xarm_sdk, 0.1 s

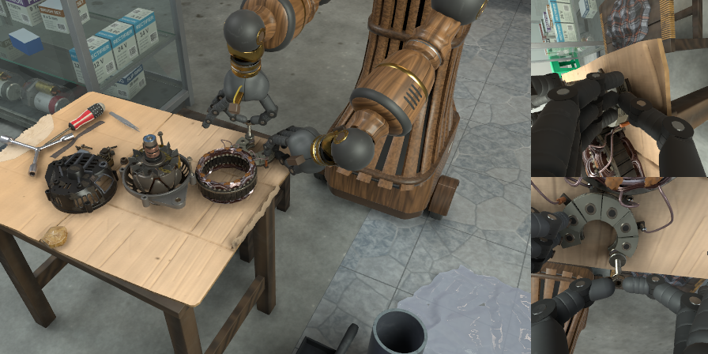R 496 -195 563, -11 -8 -99, 31 -95 4, 6, tips 0 -14 129, 23 90 139, 0 11 131, -23 90 139. L 513 -111 526, -29 -79 -54, 20 50 -84, 0, tips 0 7 144, 23 -5 146, 0 -7 147, -23 -7 147. Camera 1271 288 1242, -64 -37 -68, -48 88 -2
right.set_servo_cartesian([495.6, -195.2, 563.3, 177.8, 7.4, 17.9])
right.set_gripper_position(43)
right.move_thumb(0.0, -13.6, 129.0)
right.move_index(23.0, 89.6, 138.9)
right.move_middle(0.0, 10.5, 131.1)
right.move_ring(-23.0, 90.3, 138.6)
left.set_servo_cartesian([513.3, -111.0, 525.8, -122.9, 0.7, 159.0])
left.set_gripper_position(0)
left.move_thumb(0.0, 7.4, 143.8)
left.move_index(23.0, -5.0, 146.2)
left.move_middle(0.0, -7.4, 146.9)
left.move_ring(-23.0, -7.4, 146.9)

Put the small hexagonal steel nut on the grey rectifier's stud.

right.set_servo_cartesian([495.8, -195.2, 561.7, 177.9, 7.5, 17.9])
right.set_gripper_position(0)
right.move_thumb(0.0, -12.0, 128.2)
right.move_index(23.0, 89.9, 138.7)
right.move_middle(0.0, 7.2, 129.2)
right.move_ring(-23.0, 90.3, 138.7)
left.set_servo_cartesian([512.5, -111.4, 524.4, -123.0, 0.5, 159.0])
left.move_thumb(0.0, 6.2, 144.0)
left.move_index(23.0, -4.9, 146.2)
left.move_middle(0.0, -3.8, 145.4)
left.move_ring(-23.0, -5.2, 145.6)
